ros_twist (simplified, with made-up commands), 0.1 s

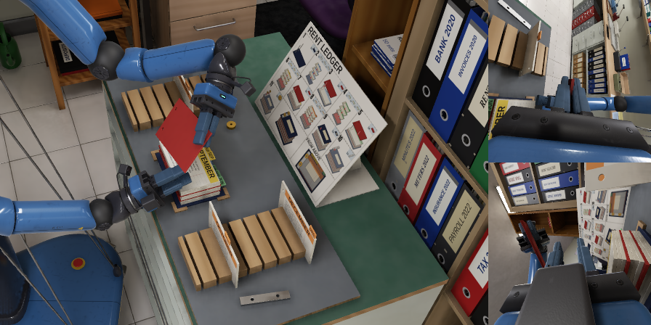R 476 -63 137, 89 29 36, 36 6 -93, 28. L 523 -68 265, -26 -82 -50, -72 -17 67, 8. Base. Camera 552 -1041 1309, 5 66 -75, 100 -2 5

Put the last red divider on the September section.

right_twist: {linear: {x: -0.076, y: 0.036, z: 0.047}, angular: {x: 0.11, y: -0.68, z: 0.19}}
right_gripper: {position: 0.028}
left_twist: {linear: {x: 0.000, y: 0.000, z: 0.000}, angular: {x: 0.00, y: 0.00, z: 0.00}}
left_gripper: {position: 0.000}
cmd_vel: {linear: {x: 0.000, y: 0.000}, angular: {z: 0.00}}
